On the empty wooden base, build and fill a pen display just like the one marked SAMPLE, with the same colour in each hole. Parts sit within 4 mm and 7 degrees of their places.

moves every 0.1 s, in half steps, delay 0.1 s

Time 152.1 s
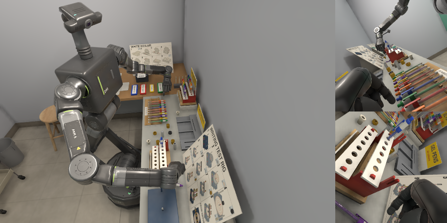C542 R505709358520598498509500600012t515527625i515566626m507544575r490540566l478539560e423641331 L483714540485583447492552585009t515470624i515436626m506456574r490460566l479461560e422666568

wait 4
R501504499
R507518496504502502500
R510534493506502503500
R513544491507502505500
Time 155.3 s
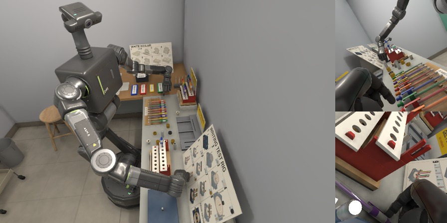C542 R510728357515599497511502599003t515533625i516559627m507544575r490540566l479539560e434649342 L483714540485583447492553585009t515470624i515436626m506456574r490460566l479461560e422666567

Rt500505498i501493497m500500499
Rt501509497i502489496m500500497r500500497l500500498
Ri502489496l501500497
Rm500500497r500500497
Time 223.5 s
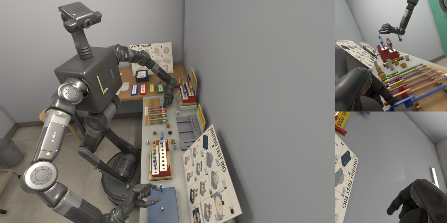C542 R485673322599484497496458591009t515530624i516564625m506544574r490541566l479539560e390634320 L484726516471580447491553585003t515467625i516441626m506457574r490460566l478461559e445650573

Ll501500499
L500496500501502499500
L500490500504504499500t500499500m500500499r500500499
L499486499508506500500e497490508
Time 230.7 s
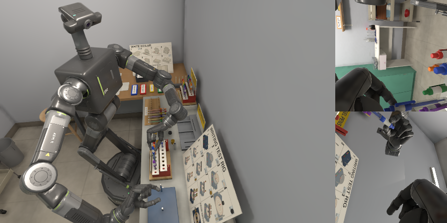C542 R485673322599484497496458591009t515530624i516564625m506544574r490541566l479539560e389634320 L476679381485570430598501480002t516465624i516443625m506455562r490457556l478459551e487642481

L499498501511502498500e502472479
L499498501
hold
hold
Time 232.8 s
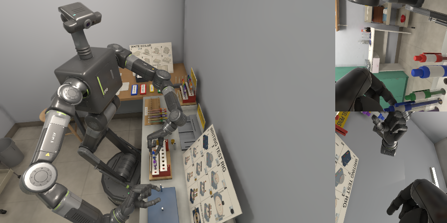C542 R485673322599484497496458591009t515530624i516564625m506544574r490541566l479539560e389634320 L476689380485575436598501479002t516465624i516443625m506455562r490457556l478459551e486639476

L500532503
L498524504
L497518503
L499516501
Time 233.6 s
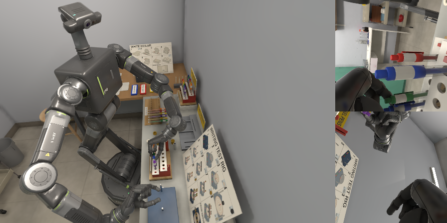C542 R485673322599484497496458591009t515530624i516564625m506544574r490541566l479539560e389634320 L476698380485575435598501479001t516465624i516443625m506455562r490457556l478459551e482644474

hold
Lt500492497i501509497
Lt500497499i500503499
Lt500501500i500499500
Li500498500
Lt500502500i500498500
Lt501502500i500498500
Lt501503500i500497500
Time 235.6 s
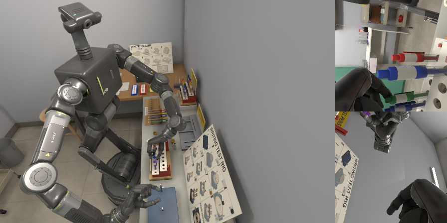C542 R485673322599484497496458591009t515530624i516564625m506544574r490541566l479539560e389634320 L476697380485575436598501479008t515470624i515436626m507458573r490459565l478461559e483643474

L456442502493482504500m500499501
L433448501491472505500
L419454501488466508500e517502555
L411458500487466509500
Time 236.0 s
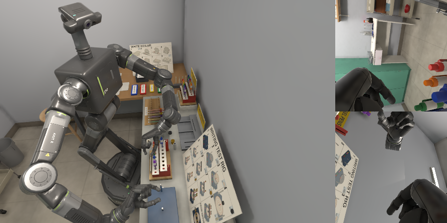C542 R485673322599484497496458591009t515530624i516564625m506544574r490541566l479539560e389634320 L469686380492573432600502491008t515470624i515436626m507457574r490460566l478461559e488641484

L414458500487464509500
L425460509488464511500
L439462523488464514500e526444528
L475468547491468517500
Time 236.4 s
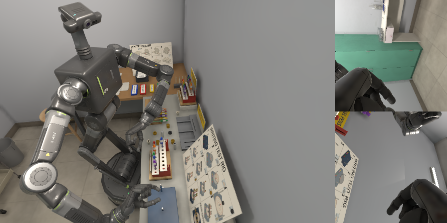C542 R485673322599484497496458591009t515530624i516564625m506544574r490541566l479539560e389634320 L452678379507567426598509517008t515470624i515436626m507456574r490460566l478461559e491638492

L507474570492470521500
L537484585495476524500
L555492590497482524500
L565498589499484523500
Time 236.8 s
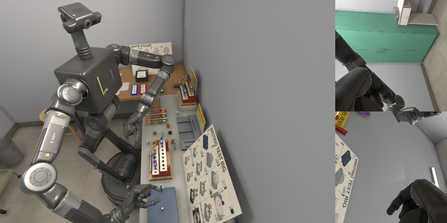C542 R485673322599484497496458591009t515530624i516564625m506544574r490541566l479539560e389634320 L452672392514564424590523536009t515470624i515436626m507456574r490460566l478461559e495629507

L567498588499486520500
L567498588499486520500e454544613
L568498590499486520500
L568498590500484521500
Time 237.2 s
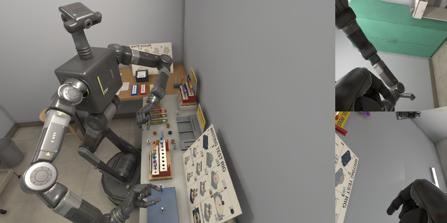C542 R485673322599484497496458591009t515530624i516564625m506544574r490541566l479539560e389634320 L466672411513565425581536546009t515470624i515436626m507456574r490460566l478461559e487641533

L568498590500484521500
L570498588499484520500e451502574
L568498590499486520500e454494566
L564500591500486521500e458490560
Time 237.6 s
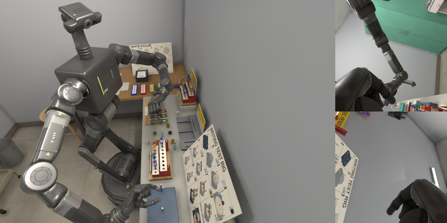C542 R485673322599484497496458591009t515530624i516564625m506544574r490541566l479539560e389634320 L480672429511567426569548554009t515470624i515436626m507456574r490460566l478461559e476644551

L559506592502484523500e458488555
L549516596504484526500
L538524601506486527500
L519536601507486529500e450494546
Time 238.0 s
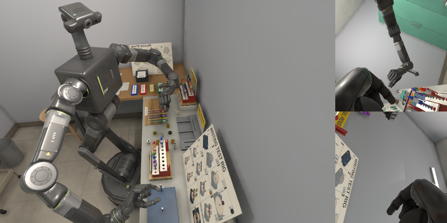C542 R485673322599484497496458591009t515530624i516564625m506544574r490541566l479539560e390634320 L492673449508569428554558561009t515470624i515436626m507456574r490460566l478461559e466642563

L505544601511486530500e447496543
L495550599514488530500e453490537
L491552594514490530500
L489556594514490530500
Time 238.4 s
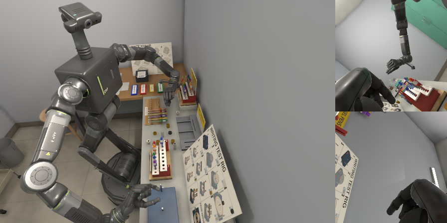C542 R485673322599484497496458591009t515530624i516564625m506544574r490541566l479539560e389634320 L493682470499575433535563570009t515470624i515436626m507456574r490460566l478461559e456640572

L489556594514490530500
L490554596514490530500
L489554594513490532500
L490554593514490530500
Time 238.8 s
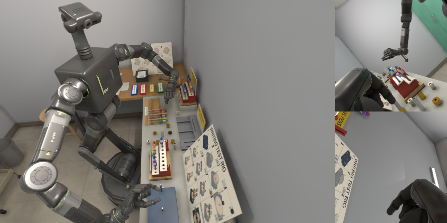C542 R485673322599484497496458591009t515530624i516564625m506544574r490541566l479539560e389634320 L490694490487579440515561578009t515470624i515436626m507456574r490460566l478461559e449636577

L490556593513490529500
L492556583513490526500
L493558569510492523500
L495552539506496513500e495536488
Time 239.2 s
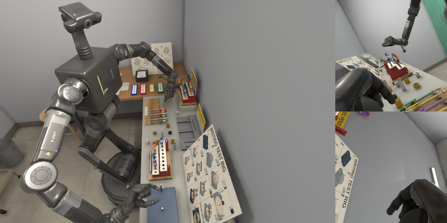C542 R485673322599484497496458591009t515530624i516564625m506544574r490541566l479539560e389634320 L488705509475580445496556583008t515470624i515436626m507456574r490460566l478460559e447636579

L497542514e491542487
L499524501501500501500
hold
hold
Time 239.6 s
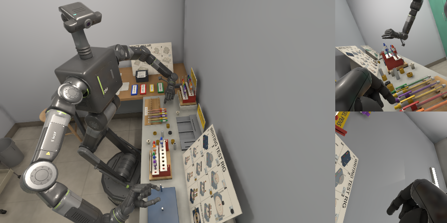C542 R485673322599484497496458591009t515530624i516564625m506544574r490541566l479539560e390634320 L487714515471579447491553584008t515470624i515436626m507456574r490460566l478461559e445642577

hold
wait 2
L501500499
hold
L501500499
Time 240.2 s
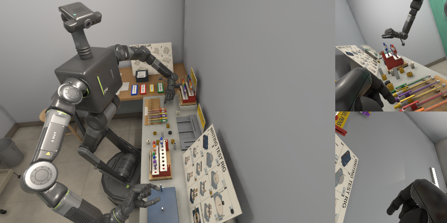C542 R485673322599484497496458591009t515530624i516564625m506544574r490541566l479539560e390634320 L487714514470580447491553584008t515470624i515436626m507456574r490460566l478461559e446643576

hold
hold
L499516496
L496534490501502499500e495534486
L492542485e488546481
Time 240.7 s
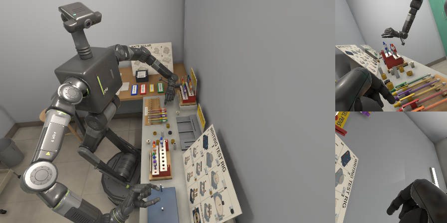C542 R485673322599484497496458591009t515530624i516564625m506544574r490541566l479539560e390634320 L487717514470580447492553584008t515470624i515436626m507456574r490460566l478461559e446644576

L491540484e490544480
L491534484
L492526485
L496514493
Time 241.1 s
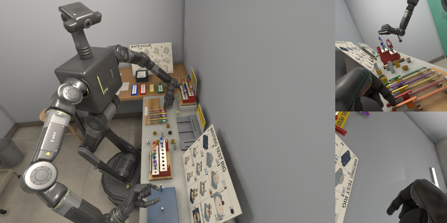C542 R485673322599484497496458591009t515530624i516564625m506544574r490541566l479539560e389634320 L485725510470580448492553585008t515470624i515436626m507456574r490460566l478461559e444652572

hold
L500500500
hold
Lt500498500i501504500
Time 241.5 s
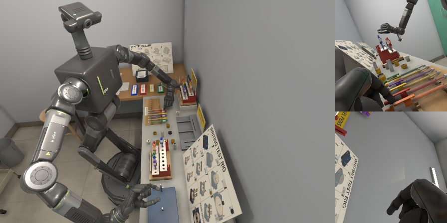C542 R485673322599484497496458591009t515530624i516564625m506544574r490541566l479539560e390634320 L485726510470580448492552585008t515470624i515436626m507456574r490460566l478461559e444653571

Lt500496500i501506500
Li501506500
Lt500496500i501506500
Lt500499500i500503499
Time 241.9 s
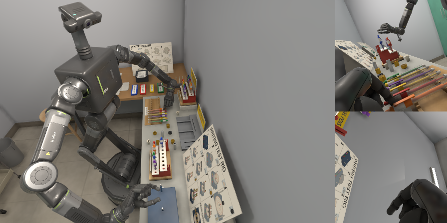C542 R485673322599484497496458591009t515530624i516564625m506544574r490541566l479539560e390634320 L485726510470580448492552585003t515467624i516441626m507456574r490460566l478461559e444653571

Li500502499r500500499l501500499
Lm500500499
hold
hold
L500494500503504500500
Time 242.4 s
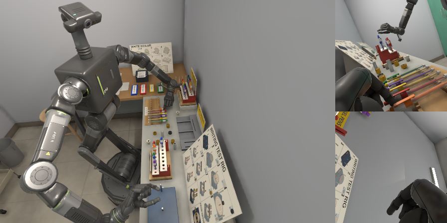C542 R485673322599484497496458591009t515530624i516564625m506544574r490541566l479539560e390634320 L485726510470580448492552585003t515467625i516442626m507456573r490460565l479461559e444653571

L500488500507506499500r500499499
L501482499510508499500
L499482499511508498500
L497480497511508498500
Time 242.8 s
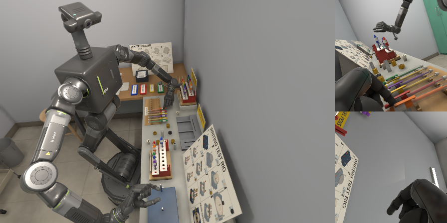C542 R485673322599484497496458591009t515530624i516564625m506544574r490541566l479539560e390634320 L485724509469583454497548588003t515467625i516442626m507456573r490459564l479460559e445651572

L496480498513508499500
L497478497514508501500
L494476497516506499500
L494478497513506499500
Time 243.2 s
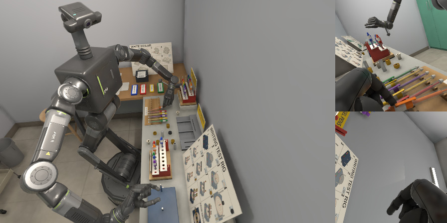C542 R485673322599484497496458591009t515530624i516564625m506544574r490541566l479539560e390634320 L483720509467587464502539592003t515467625i516442626m507456573r490459564l479460559e446647574

L496484498510504499500
hold
L499496501
hold
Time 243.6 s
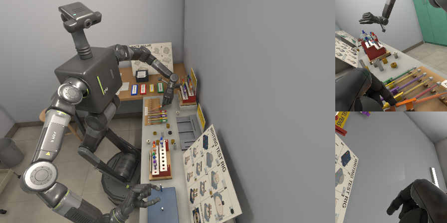C542 R485673322599484497496458591009t515530624i516564625m506544574r490541566l479539560e390634320 L483717509467589470504533594003t515467625i516442626m507456573r490459564l479460559e446643576

hold
L500480500t500497499i500503499
L501460499t500492498i501507498m500500498r500500499l500500498
L502440493501500499500t501488496i502511496m500500497r500500497
L499430484502500496500m500500497l500500497
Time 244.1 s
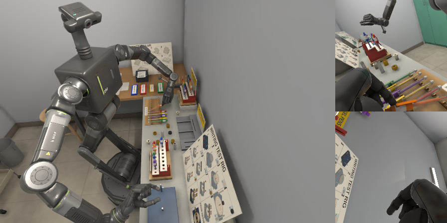C542 R485673322599484497496458591009t515530624i516564625m506544574r490541566l479539560e390634320 L483713509467589470504533594003t515467624i516442626m507456573r490459564l479460558e446640577

L499420466500500492500t501488496i502511496m500500497r500500497
L500416446501500486500m500500497r500500497l501499498
L500414435502498485500m500500497l501499498
L500414432502498485500m500500497r500499497l500499498
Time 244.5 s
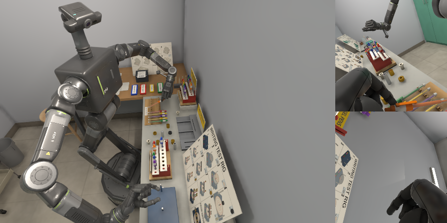C542 R485673322599484497496458591009t515530624i516564625m506544574r490541566l479539560e390634320 L483698502472592471506532595001t515466624i516443625m507456568r490459560l479460555e445632581

L500414432501498483500
L500414432501498483500t502489497m500500497r500499498l500500498
L499414433501498483500e522490494
L499416431501498483500
